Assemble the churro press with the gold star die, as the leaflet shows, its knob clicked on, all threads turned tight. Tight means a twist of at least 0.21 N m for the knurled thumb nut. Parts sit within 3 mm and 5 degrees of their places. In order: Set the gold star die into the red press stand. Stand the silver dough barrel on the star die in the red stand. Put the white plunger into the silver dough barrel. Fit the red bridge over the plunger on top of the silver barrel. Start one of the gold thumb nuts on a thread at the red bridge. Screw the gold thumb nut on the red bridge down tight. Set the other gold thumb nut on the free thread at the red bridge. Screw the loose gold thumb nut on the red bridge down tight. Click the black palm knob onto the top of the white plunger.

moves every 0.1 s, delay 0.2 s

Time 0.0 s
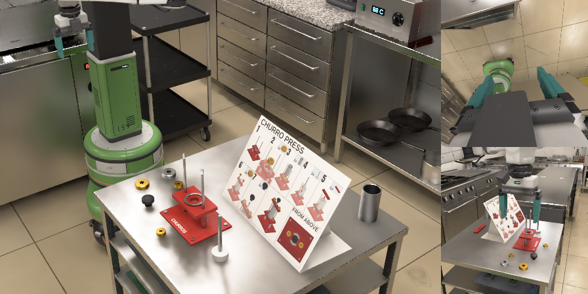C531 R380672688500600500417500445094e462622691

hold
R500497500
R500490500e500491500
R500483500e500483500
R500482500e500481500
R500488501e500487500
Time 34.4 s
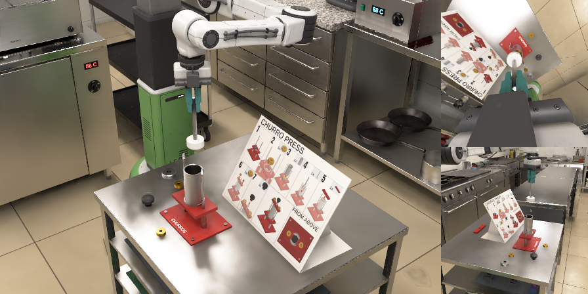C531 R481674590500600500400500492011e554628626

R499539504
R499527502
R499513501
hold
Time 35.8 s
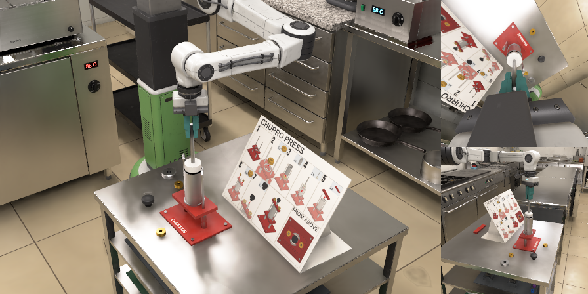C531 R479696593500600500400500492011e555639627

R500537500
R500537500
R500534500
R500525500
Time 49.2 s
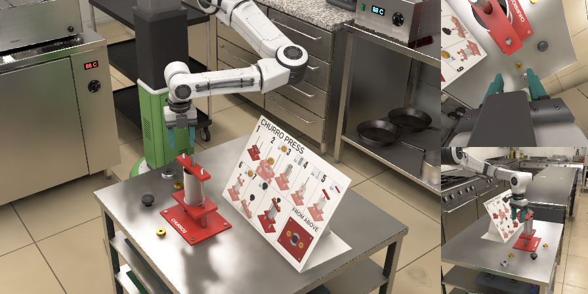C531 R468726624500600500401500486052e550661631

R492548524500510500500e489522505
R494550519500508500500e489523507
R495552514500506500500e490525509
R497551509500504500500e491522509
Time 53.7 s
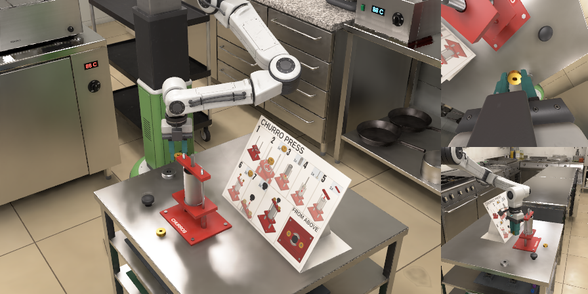C531 R466733627500600500401500488028e549663631

R507454469500486500500e505477493
R508456468500486500500e503475493
R508462469500486500500
R506484474500489500500
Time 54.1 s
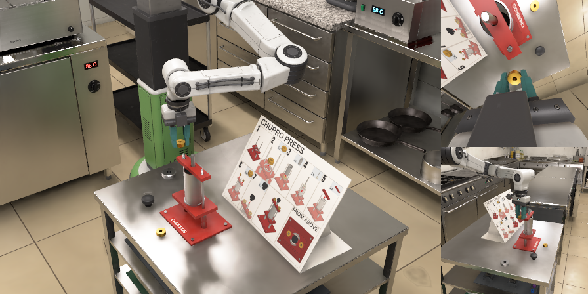C531 R470713614500600500405500468028e551653628

R504507481500492500500
R502520489500495500500
R501520496
R500513500
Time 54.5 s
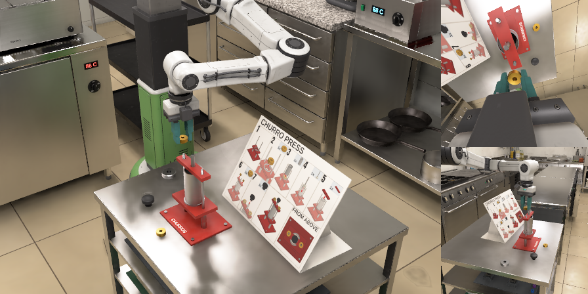C531 R472709604500600501411500455028e551653628

R500505500
hold
hold
R500502500
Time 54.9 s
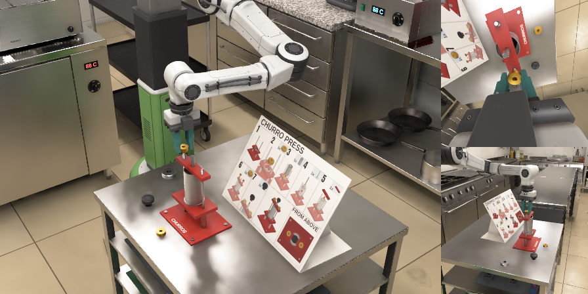C531 R472714603500600500411500454028e551655629

R500506500
R500508501
R500509501
R499509500
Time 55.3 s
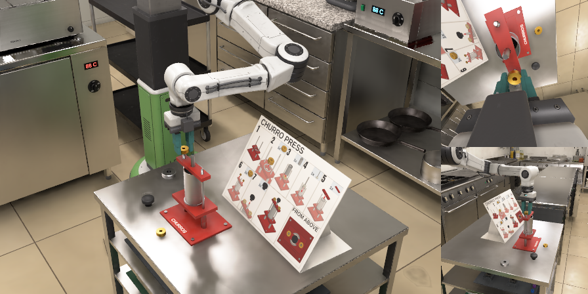C531 R472716603500600500411500454028e551656629

R500508500
R500504500
R500501500
hold
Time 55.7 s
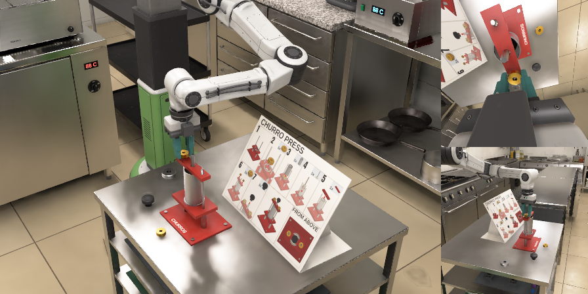C531 R472719603500600501411500454028e550658630

hold
R500501500499521500500e501490497
R500501500499543500500
R500501500500552500500
R500501500500553500500e500485494
R500501500500553500500
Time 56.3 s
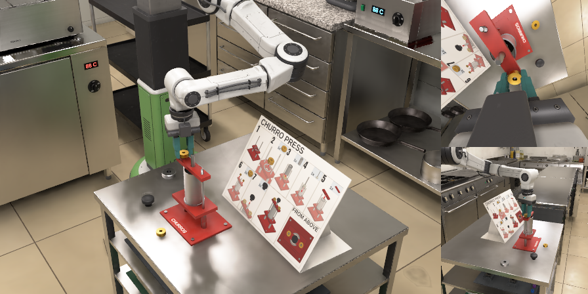C531 R472719603500600500400500491028e551653628

R500501500500553500500e499486495
R500501500500553500500
R500501500500553500500e500486496
R500501500500553500500
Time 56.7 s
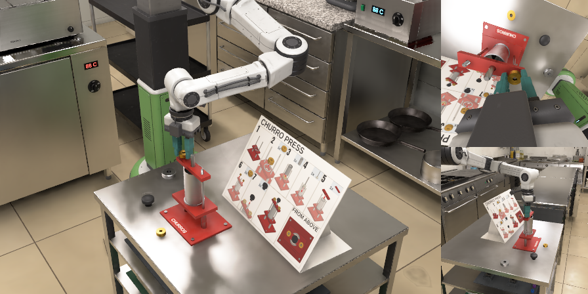C531 R472719603500600500422500563028e550647626

R500501500500553500500e499487496
R500501500500552500500
R500501500500552500500
R500501500500553500500e499488497
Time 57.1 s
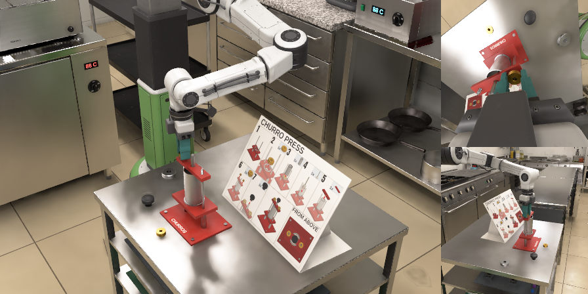C531 R472719603500600500488500599028e550642624

R500501500500553500500
R500501500500553500500
R500501500500553500500e497491497
R500501500500553500500
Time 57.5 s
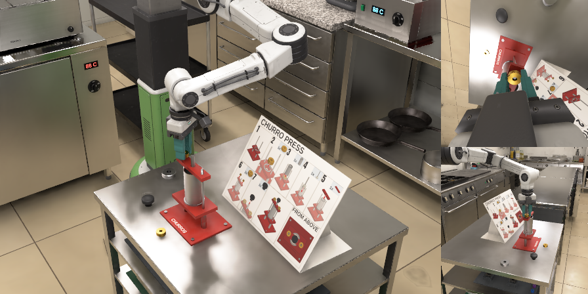C531 R472719603500600500560500580028e549638623

R500501500500552500500
R500501500500552500500e496491497
R500501500500553500500
R500501500500553500500
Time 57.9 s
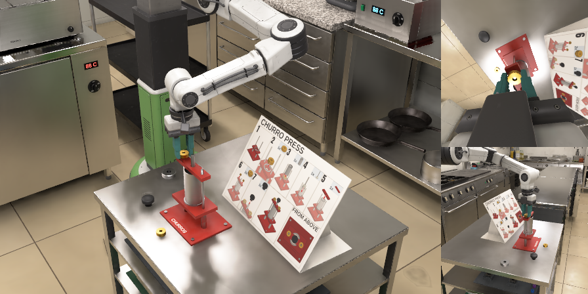C531 R472719603500600500599500516028e548634622

R500501500500553500500e498492498
R500501500500552500500
R500501500500547500510
R500501500500531500508
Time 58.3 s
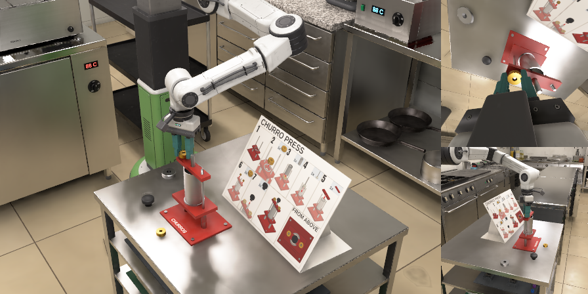C531 R472719603500600500582500443028e547631621

R500501500500514500500
hold
hold
hold
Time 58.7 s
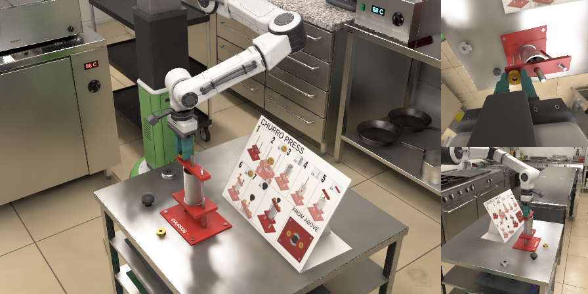C531 R472719603500600500555500416036e547630621

hold
hold
hold
R500499500500477500500e500500500
R500499500500453500500
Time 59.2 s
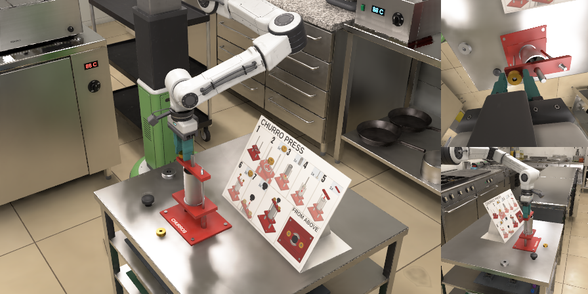C531 R472719603500600500555500416036e547631621

R500499500500443500500e501504501
R500499500500443500500
R500500500500443500500
R500500500500443500500e502508502
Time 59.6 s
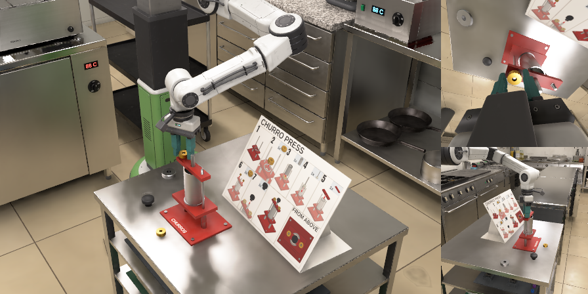C531 R472719603500600500594500466036e548632621

R500500501500443500500
R500499500500443500500
R500500500500443500500e501509502
R500500500500443499500
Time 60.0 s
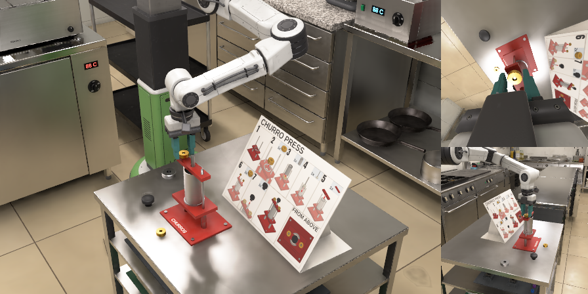C531 R472719603500600500583500555036e549637623

R499499500500443499500
R500500500500442500500e502510503
R500500500500442500500
R500500501500443500500
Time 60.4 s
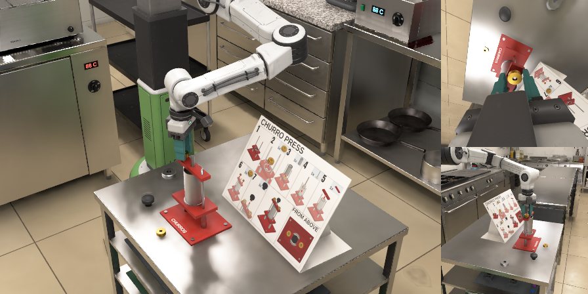C531 R472719603500600500526500597036e549640623

R500500501500443500500e502512504
R500499500500443500500
R500500500500443500500e501513504
R500500500500443500500
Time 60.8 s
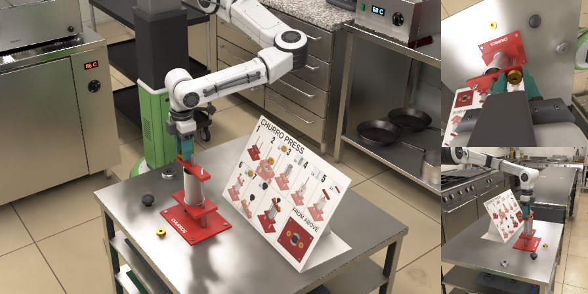C531 R472719603500600500445500584036e550645625

R500500500500443500500e500513504
R499500501500443500500
R500500500500443500500
R500500501500443500500e500516506
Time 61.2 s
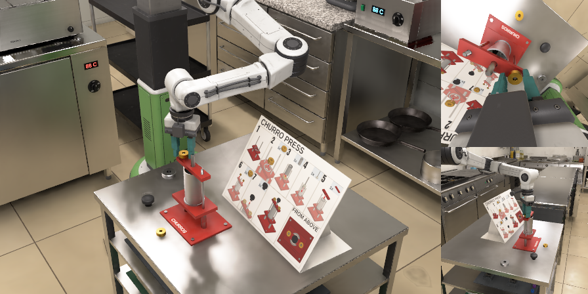C531 R472719603500600500400500506036e551652628

R500499500500442500500
R500499500500442500500e498516506
R500500500500443500500
R500500500500444500500e497518507
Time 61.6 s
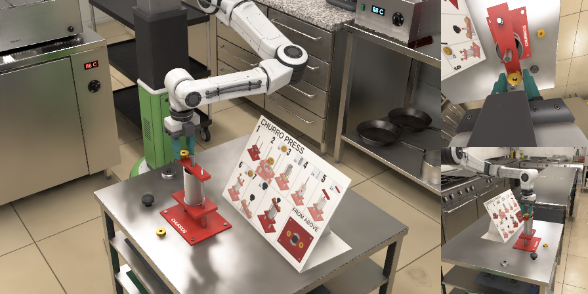C531 R472719603500600500422500437036e551657630

R500500501500446500500
R500499500500452500500
R499500500500468500500e497511504
R499500500500484499481
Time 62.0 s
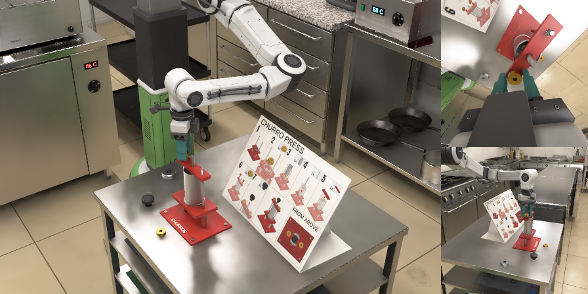C531 R472719603500600500498500400036e549668634

R500500500500494499500
R500500500500498500500
hold
hold
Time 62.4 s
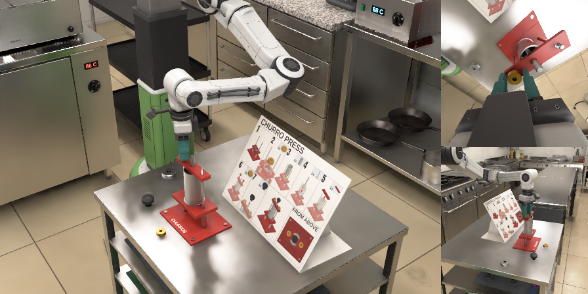C531 R472719603500600500514500401036e548668634

R500499500
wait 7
R500498500
hold
hold
R500498500500523500500
R500498500500546500500e504482492
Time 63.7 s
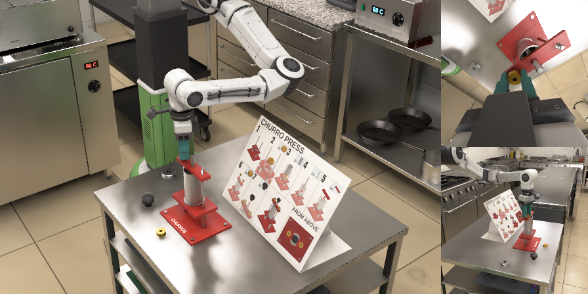C531 R472719603500600500514500401028e548669634

R500498500500556500500
R500498500500557500500e504477491
R500498500500557500500
R500498500500557500500e502480493
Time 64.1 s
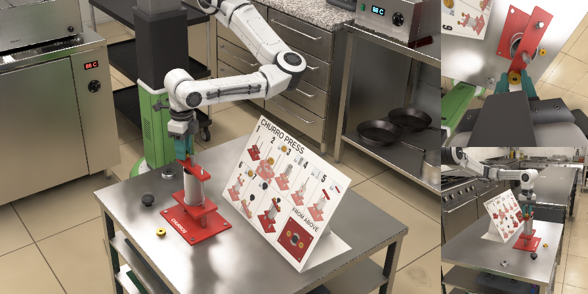C531 R472719603500600500444500417028e550661631

R500498500500558500500
R500498500500558500500e501481493
R500498500500557500500
R500498500500557500500e500482494
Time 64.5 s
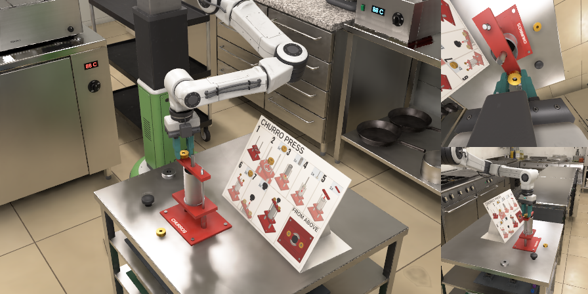C531 R472719603500600500403500476028e550655629

R500498500500557500500
R500498500500557500500e500483495
R500498500500557500500
R500498500500558500500
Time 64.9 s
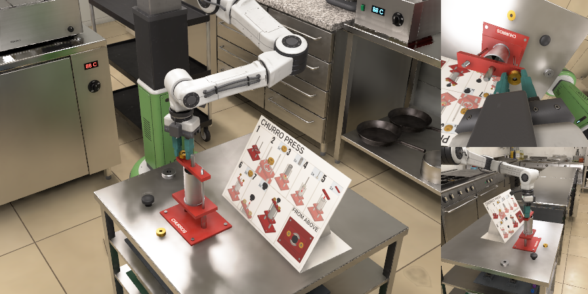C531 R472719603500600500423500564028e550647626

R500498500500558500500e499486496
R501498500500557500500
R501498500500557500500e497486496
R501498500500557500500
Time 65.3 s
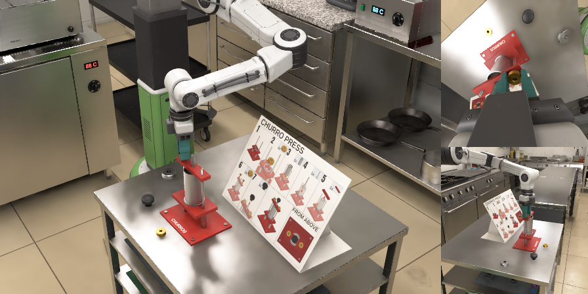C531 R472719603500600500486500599028e550643624

R500498500500557500500e498488497
R500498500500557500500
R500498500500558500500e497489497
R500498500500558500500
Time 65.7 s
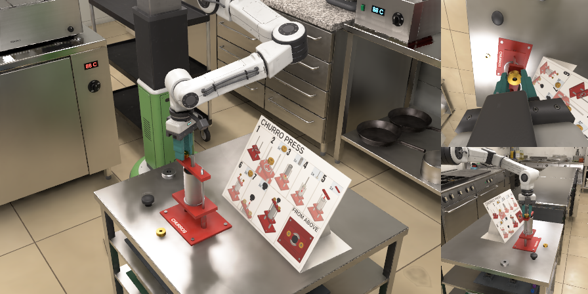C531 R472719603500600500571500570028e549637623

R500498500500557500500e497489497
R500498500500557500500
R500498500500557500500e496489497
R500498500500557500500
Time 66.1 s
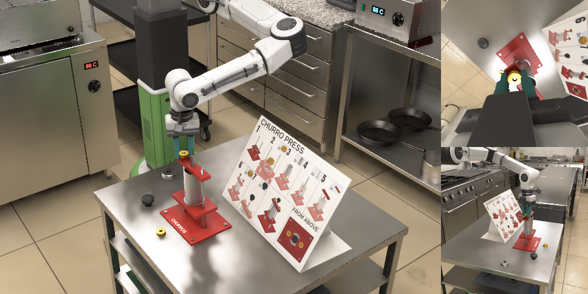C531 R472719603500600500600500494028e548633622

R500498500500556500500
R500498500499552500510e499493499
R500498500499534500508
R500498500500515500500
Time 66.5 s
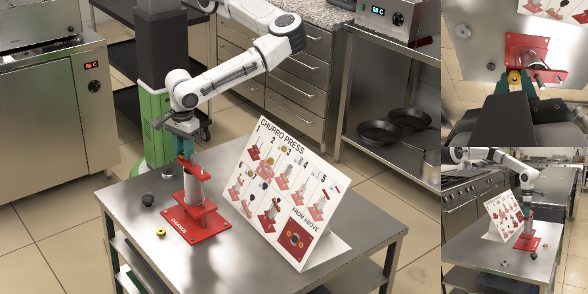C531 R472720603500600500566500424028e547631621

hold
hold
hold
hold
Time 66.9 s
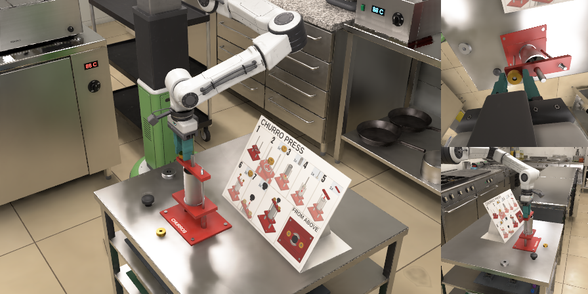C531 R472719603500600500555500416036e547630621

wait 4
R500501500
hold
hold
hold
R500499500500477500500
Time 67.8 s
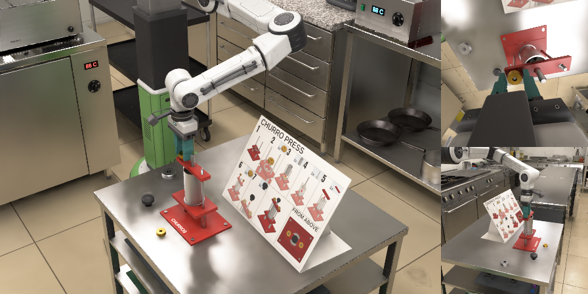C531 R472719603500600500555500417036e547630621

R500499500500454500500e501505501
R500500501500444500500
R500499500500443499500e502505501
R500499500500442500500
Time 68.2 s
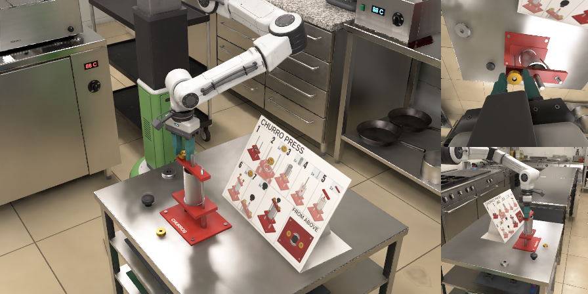C531 R472720603500600500590500455036e548632622

R499500500500443500500e501506501
R500500501500443500500
R500499500500443500500
R500500500500443500500e501509502
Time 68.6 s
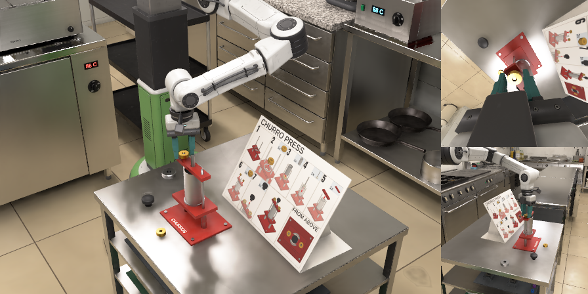C531 R472719603500600500593500536036e548635622

R500500500500443500500
R499499500500442500500e501508502
R500500501500442500500
R500500500500443500500
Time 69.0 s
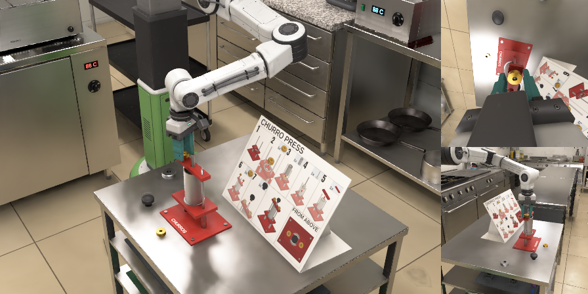C531 R472719603500600500535500594036e550639624

R500500500500443500500e501511503
R500500500500443500500
R500500500500443500500
R500500501500443500500e501513504
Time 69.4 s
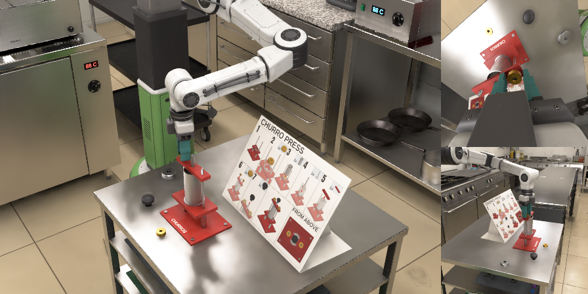C531 R472719603500600500454500589036e550644625

R500500500500443500500
R500499500500443500500e500513504
R500500500500442500500
R499499500500443500500e500515505
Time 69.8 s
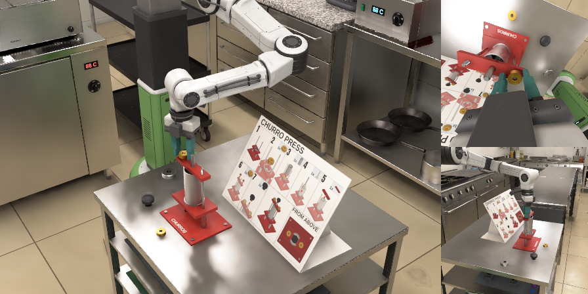C531 R472719603500600500403500526036e551650627

R499500501500443500500
R500500500500443500500e499516506
R500500501500443500500
R500499500500443500500e499517507
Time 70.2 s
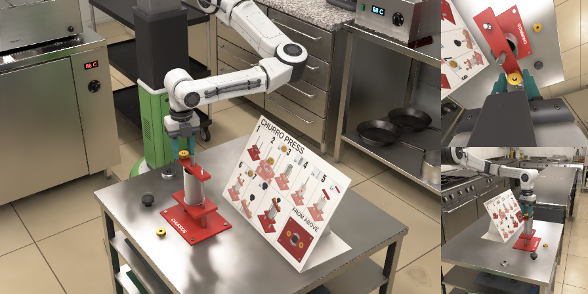C531 R472719603500600500411500455036e550656629

R500500500500443500500
R500500500500446500500e497518507
R500500501500452500500
R500499500500468500500
